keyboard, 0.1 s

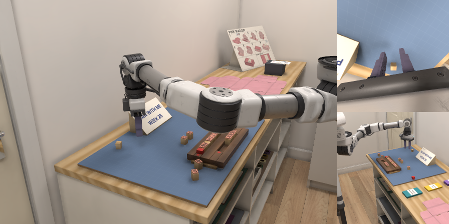R -109 422 927, 1 100 0, 15 0 -99, 31. Base. Camera 498, -1 36 93, 100 2 0

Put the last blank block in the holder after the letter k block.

> a20 f3 e4
